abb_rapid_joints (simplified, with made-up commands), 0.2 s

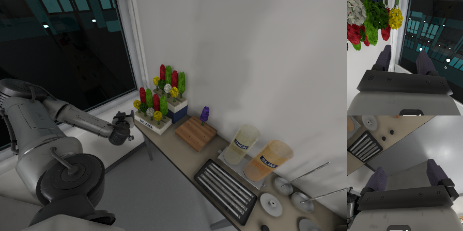R joints 114 38 -98 90 -71 96 -128, 549 -204 401, 0 0 -100, 0 -100 0, 94. L joints 69 121 -119 139 -16 -91 -51, 157 643 200, 27 94 -21, -96 27 0, 61. Torso joints 324. Base. Head 66 45. Camera 193 74 696, 29 64 -71, 91 -41 0
T_ROB_R: MoveAbsJ [114.3,38.0,-98.5,90.4,-70.9,96.4,-127.8], v10, fine, tool0;
T_ROB_R: g_MoveTo 94.0;
T_ROB_L: MoveAbsJ [69.1,120.7,-118.9,139.4,-16.1,-91.3,-51.1], v10, fine, tool0;
T_ROB_L: g_MoveTo 61.0;
Set_torso [324.0];
Set_base [0.0,0.0,0.0];
Set_head [65.7,45.0];

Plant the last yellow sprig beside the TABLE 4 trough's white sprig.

T_ROB_R: MoveAbsJ [114.3,37.9,-98.5,90.4,-70.9,96.5,-127.8], v10, fine, tool0;
T_ROB_L: MoveAbsJ [68.9,121.4,-118.6,139.4,-16.2,-90.5,-51.1], v20, fine, tool0;
Set_base [-0.1,0.1,0.0];
